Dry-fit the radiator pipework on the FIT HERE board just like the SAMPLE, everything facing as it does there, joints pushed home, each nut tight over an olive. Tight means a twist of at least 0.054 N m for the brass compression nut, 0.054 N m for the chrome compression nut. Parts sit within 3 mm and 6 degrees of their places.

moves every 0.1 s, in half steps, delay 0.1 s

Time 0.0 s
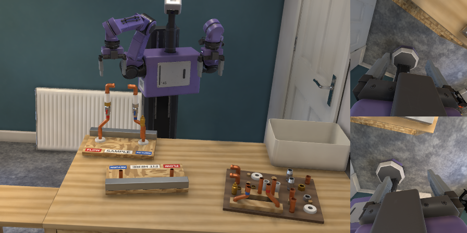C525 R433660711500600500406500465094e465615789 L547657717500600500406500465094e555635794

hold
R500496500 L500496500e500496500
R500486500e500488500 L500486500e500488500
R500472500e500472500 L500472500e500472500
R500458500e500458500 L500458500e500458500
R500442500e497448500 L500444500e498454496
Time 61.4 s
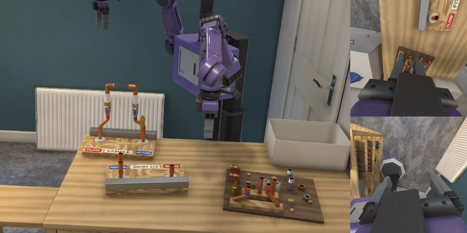C525 R409621786500600500452500588094e490575766 L543658559502600499503501600028e544586641

L666518461500508497500
L665534463501508496500
L657556462501508496500
L649576463500508497500e566546444
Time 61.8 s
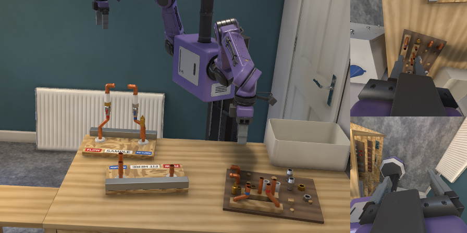C525 R409621786500600500452500588094e490575766 L570661553504600499508500600028e558589633

L631600468500508497500e559556444
L613622472498508496500e550564445
L587640480e542570449
L563652485498506496500e533574452
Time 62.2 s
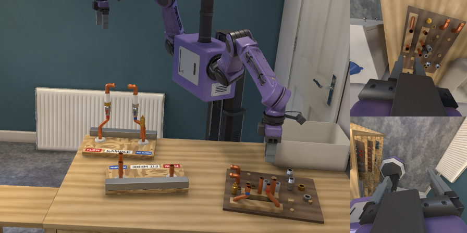C525 R409621786500600500452500588094e490575766 L589674548504600500512500599028e565596626

L539640491e523568459
L521612495e515554469
L508572499e506534482
L501536498
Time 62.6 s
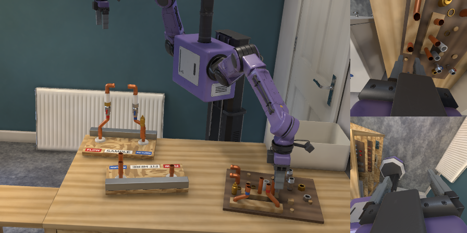C525 R409621785500600500452500588094e490575766 L598698546506600500515499599028e570608619

hold
hold
L500500500
hold
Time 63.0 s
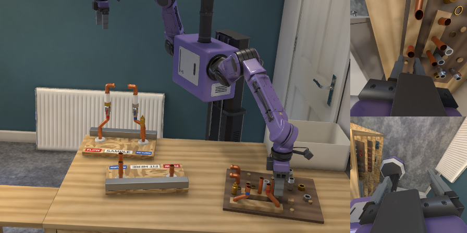C525 R409621786500600500452500588094e490575766 L598702546506600499515500599028e570610618

L500502500
L500516500
L500532500500498500500
L501552498
L501560498
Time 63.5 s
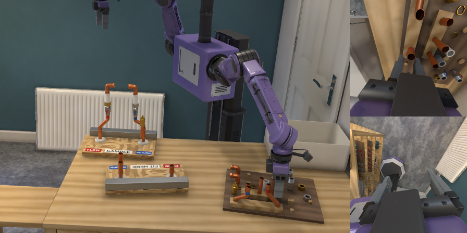C525 R409621786500600500452500588094e490575766 L598705546506600499514500599028e570611617

L503554500
L500540500
L499520502
hold
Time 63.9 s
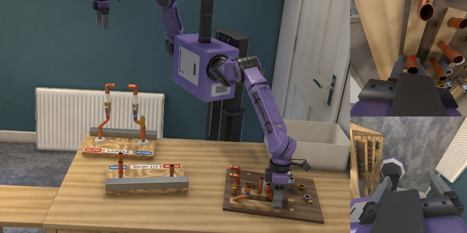C525 R409621785500600500452500588094e490575766 L598714546506600499514500599028e572616615

hold
hold
L500500500500500500472
hold
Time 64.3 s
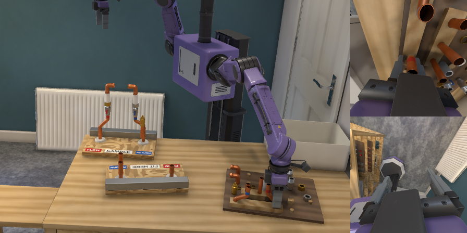C525 R409621786500600500452500588094e490575766 L598714546506600499514500599026e572617615

L500500500
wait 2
L500494500
L500482500
L499456502
L496426502
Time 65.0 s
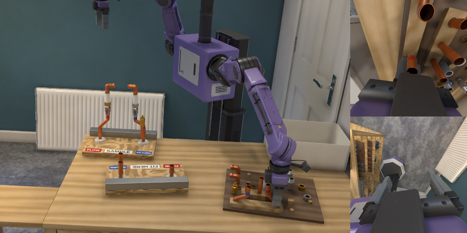C525 R409621785500600500452500588094e490576766 L598714546506600499514500599013e572616615

L478404509498498499500
L453394520500496500500
L422396532502492501500
L395404544500490503500e428416554
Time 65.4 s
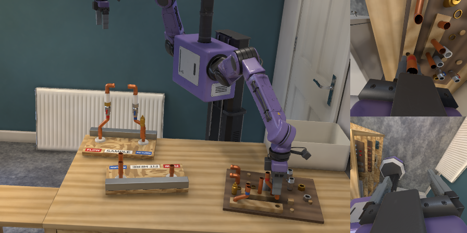C525 R409621786500600500452500588094e490575766 L595700547506600498513501599013e569607619

L376418553500488503500
L364432559502488504500
L358448561502486504500
L353460561502486504500
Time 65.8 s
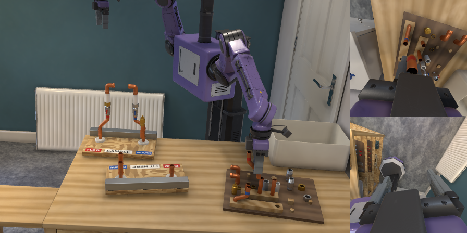C525 R409621786500600500452500588094e490575766 L574685556505600498506502600013e553592631

L349472563502486504500
L348482564502486504500e425474561
L348492564502486504500e426482560
L348502564502486504500e427492555
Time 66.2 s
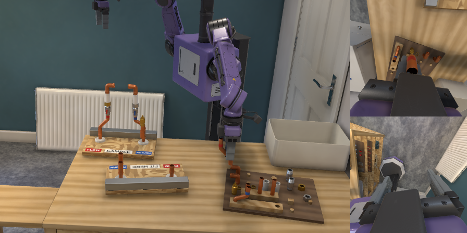C525 R409621786500600500452500588094e490575766 L553680564503600499499501600013e544587639

L348514564502486504500e430500550
L351526564502488504500e432508544
L355540562502488504500e434516538
L359552560502490504500e437524531
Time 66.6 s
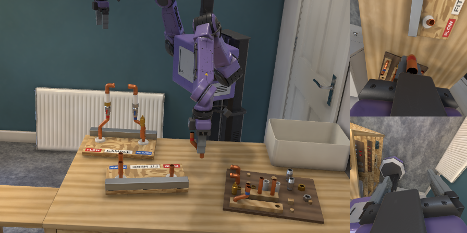C525 R409621786500600500452500588094e490575766 L526682575502600499491501600013e530587650

L380556551e445526521
L410550538500496503500e458524513
L443534523
L472518511
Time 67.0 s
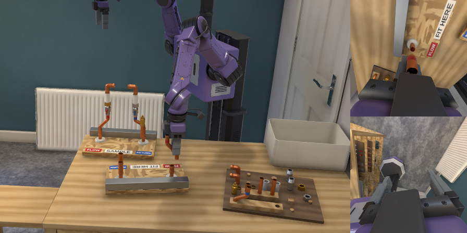C525 R409621786500600500452500588094e490575766 L507691583501600500487500599013e522591653

hold
hold
hold
L502502501
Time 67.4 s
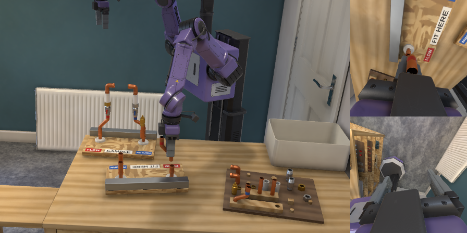C525 R409621786500600500452500588094e490575766 L505692584500600500487500599013e521591653

L504506501
L509514502
L509520502
L504524501
L502524501
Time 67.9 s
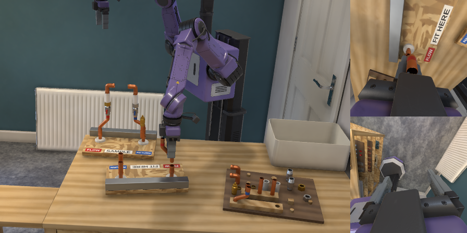C525 R409621786500600500452500588094e490575766 L506694584500600500487500599013e521592652

L500526500
L500530500
L502532501
L500530500
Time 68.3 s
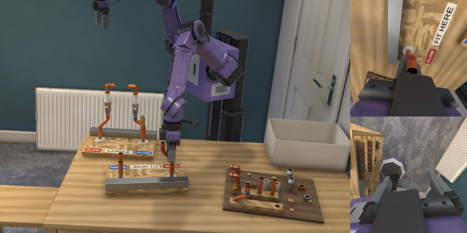C525 R409621786500600500452500588094e490575766 L506698584500600500487500599013e520594650

L500526500
L500522500
L500524500
L500526500
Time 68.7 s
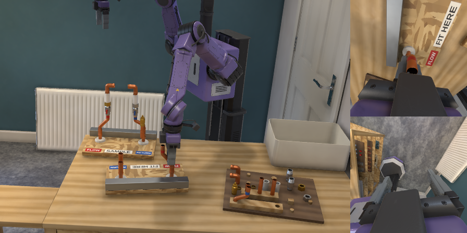C525 R409621787500600499452501588094e490575766 L506701584499600499487501599013e520595649

L500522500
L500510500
L500500500
L500498500
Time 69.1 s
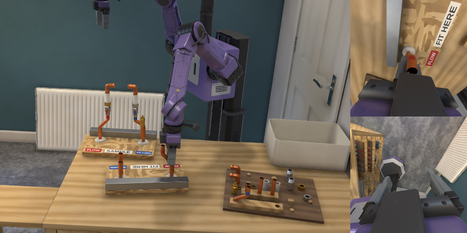C525 R409621786500600499452500588094e490575766 L506701584499600499487501599013e520595649

L500496500
hold
hold
L500500500500500500500
hold
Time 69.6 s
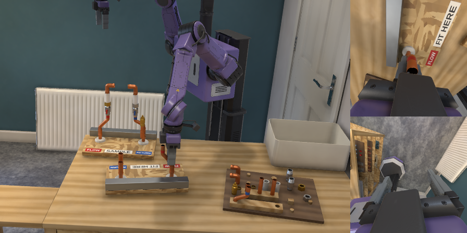C525 R409621786500600500452500588094e490575766 L506701584499600499487501599013e521594649

hold
hold
L500500500501500498515
hold
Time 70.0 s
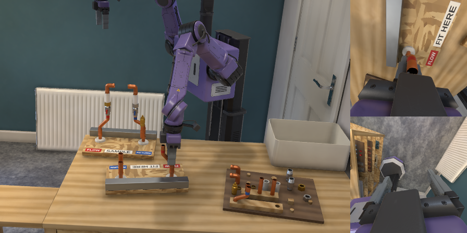C525 R409621786500600500452500588094e490575766 L506701584499600499487501599013e521594649

hold
hold
hold
L500490500
L500474500
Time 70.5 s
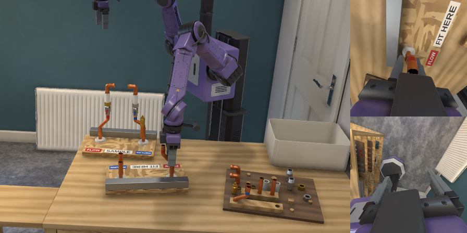C525 R409621786500600500452500588094e490575766 L506701584499600499487501599028e521594649

L498446499501498498500
L501418498
L516398492502476501500
L534388481501446506500e527464527
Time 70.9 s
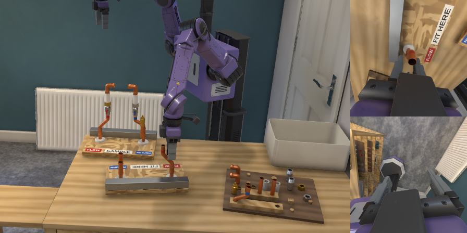C525 R409621785500600500452500588094e490575766 L506692584500600500486500599028e522591652

L559408467504412508500e526476512
L582436453506390509500e526490489
L594472447510378510500e525502466
L596494444510372510500e523510455
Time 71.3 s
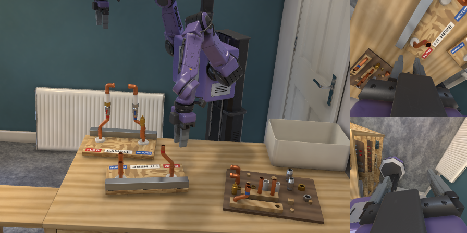C525 R409621786500600500452500588094e490576766 L518677578494600500435496576028e528587653

L594512447513370510500e522518447
L588518448513370510500e523522445
L584526453516372509500e526526442
L582530453518372509500e527530440
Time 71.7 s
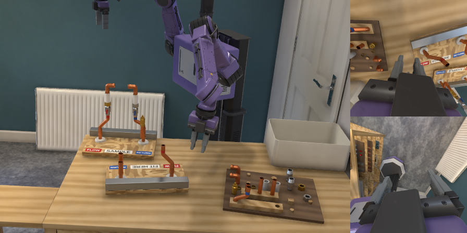C525 R409621786500600500452500588094e490575766 L531679570489599502403488521028e531589646

L581536455521372508500e531534438
L581542455522372507500e535538436
L581548455524372508500e539544434
L582554453527372507500e546552432
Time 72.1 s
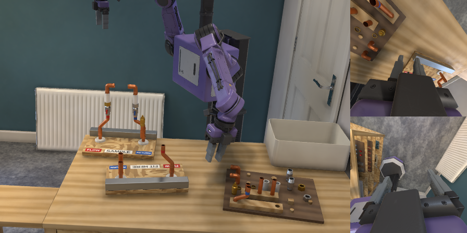C525 R409621786500600500452500588094e490575766 L546686562481598503419487442028e537596633

L587566450528374506500
L591576448528380506500
L581574455522408504500
L565564466513442502500
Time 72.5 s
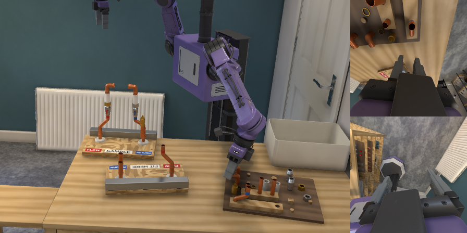C525 R409621786500600500452500588094e490575766 L558696555476597504468496405028e544604624

L538540479
L517520490
hold
hold
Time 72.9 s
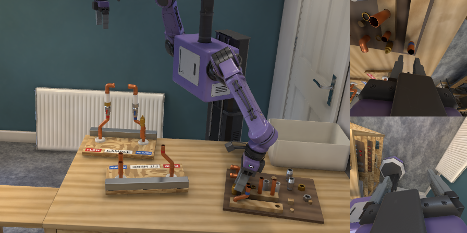C525 R409621785500600500452500588094e490575766 L565702551474597504485500401028e551611618

L500500500500500500500
hold
hold
hold
L500514500
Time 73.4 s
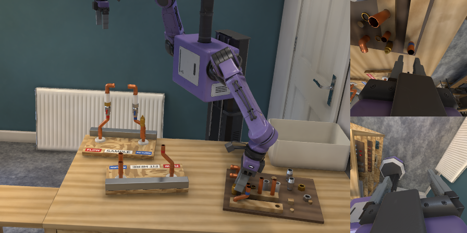C525 R409621786500600500452500588094e490575766 L565702551474597504485500401028e551611618

L502532501
L502552501499498502500
L500560500e501534486
L500554500
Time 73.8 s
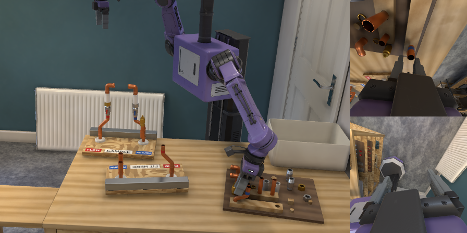C525 R409621786500600500452500588094e490575766 L565708551474596504485500401028e552613617

L500540500500500500500
hold
L502510501
hold
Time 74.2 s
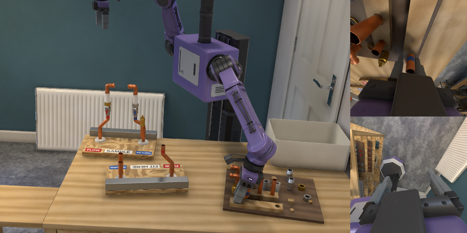C525 R409621785500600500452500588094e490576766 L565714551474596504486500401028e552618616

hold
hold
L500498500500500500472
hold
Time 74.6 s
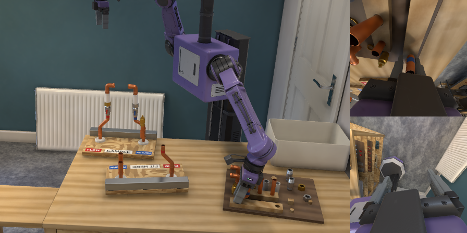C525 R409621786500600500452500588094e490576766 L565714551474596504486500401027e552618615

hold
hold
L500498500
L500488500
L500474500
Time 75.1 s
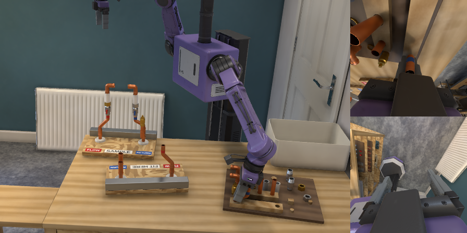C525 R409621786500600500452500588094e490576766 L565714551474596504486500401013e552618615

L497444500
L492416504
L468394509500496500500
L443386517501494498500e454430548
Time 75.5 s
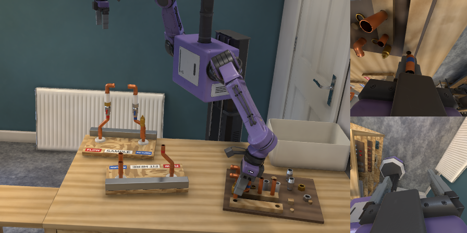C525 R409621785500600500452500588094e490576766 L565705551474596503486500401013e551614617

L405396527501490498500e433434557
L378410534502490497500
L359432540502488497500
L349450543501488496500
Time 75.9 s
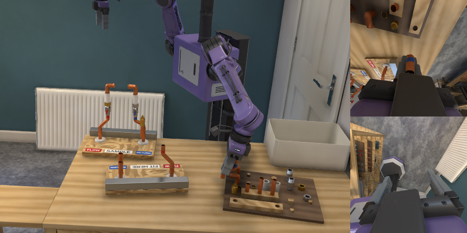C525 R409621786500600500452500588094e490576766 L547687556475597502492500400013e539600629

L345466545500488497500
L342474545500486497500e422486569
L342484545501486498500e424498566
L339490545501486498500e428506561
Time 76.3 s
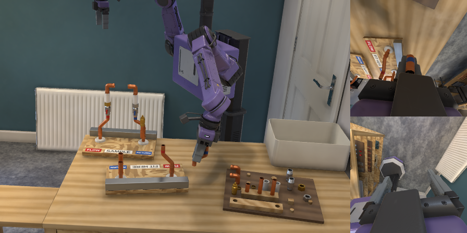C525 R409621786500600500452500588094e490576766 L524682562477597500499500400013e529597637

L339498545501486498500e434514556
L339502545501486498500e439518552
L341508544500486497500e443526547
L341512544498488499500e445532541
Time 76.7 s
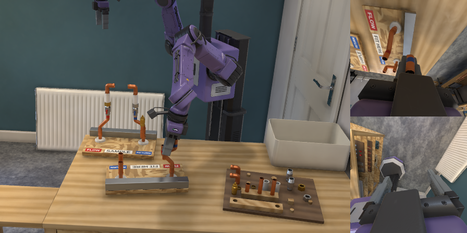C525 R409621786500600500452500588094e490576766 L498682569478598499507501400013e518599647

L343520543498490499500e449540535
L352524542500492500500e454544526
L377526536
L411522526
